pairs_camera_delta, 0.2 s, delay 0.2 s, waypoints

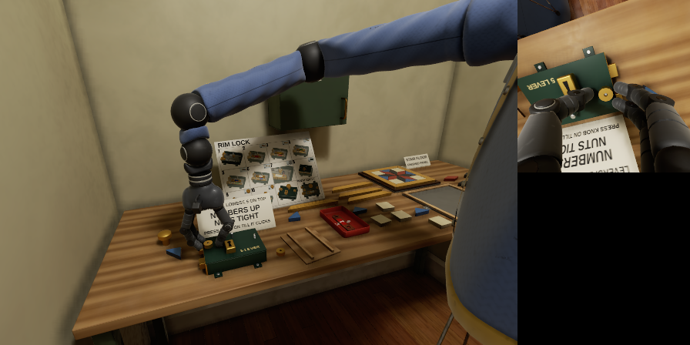R -142 193 731, 5 94 34, -100 3 7, 33, tips 0 -29 176, 15 26 178, -15 26 178. Base. Camera 484, -5 -94 -34

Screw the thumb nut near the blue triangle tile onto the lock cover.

position x=+1 y=-1 z=+1 rotation rx=-2.4 ry=-44.3 rz=-15.9 grip=-2 thumb thumb_x=+0 thumb_y=+1 thumb_z=+0 index index_x=+0 index_y=+0 index_z=+0 middle middle_x=+0 middle_y=-1 middle_z=+0 | base forward=+0 left=+0 turn_left=+0.0
